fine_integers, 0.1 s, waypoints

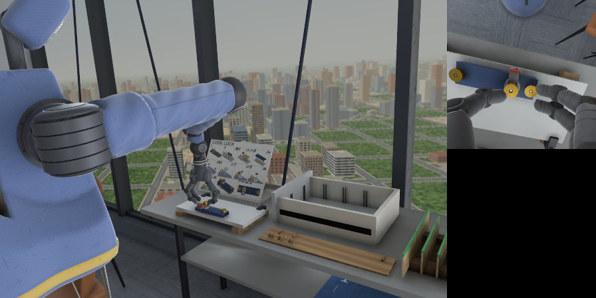R 766 268 74, -1 0 -100, -31 95 0, 48, tips 0 -37 159, 15 34 160, -15 34 160. Base. Camera -163 -959 684, 64 73 -23, 74 -67 -8
76560,26840,7446,4905,-30950,-22,4804,0,-3692,15881,1517,3354,15962,-1517,3371,15994,0,0,0

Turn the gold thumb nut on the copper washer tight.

75533,26296,7435,4648,-30982,-32,4582,0,-3468,15834,1517,3388,15957,-1517,3377,15986,-2,-5,-2
